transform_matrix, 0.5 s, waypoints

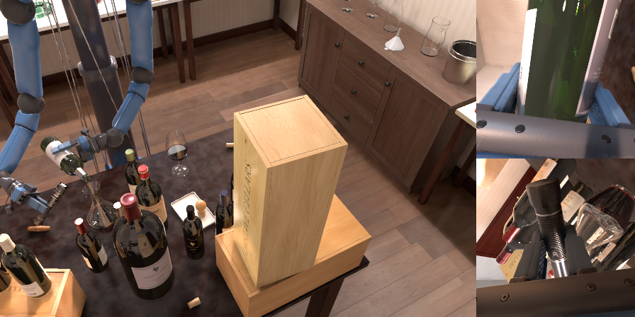R 538 -343 927, 74 61 -28, -57 35 -75, 27. L 398 -250 1027, 13 -99 -3, 5 4 -100, 77. Base. Camera 1675 -48 2188, -63 28 -73, 39 92 1
right matrix: 0.360 -0.567 0.740 0.538 -0.708 0.351 0.613 -0.343 -0.608 -0.745 -0.275 0.927; gripper: 0.027
left matrix: -0.990 0.047 0.134 0.398 -0.132 0.037 -0.991 -0.250 -0.051 -0.998 -0.030 1.027; gripper: 0.077
base: 0.000 0.000 0.000

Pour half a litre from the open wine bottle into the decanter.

right matrix: 0.361 -0.567 0.740 0.537 -0.708 0.350 0.613 -0.343 -0.607 -0.745 -0.275 0.923; gripper: 0.000
left matrix: -0.985 0.107 0.137 0.397 -0.130 0.065 -0.989 -0.249 -0.115 -0.992 -0.050 1.018; gripper: 0.068
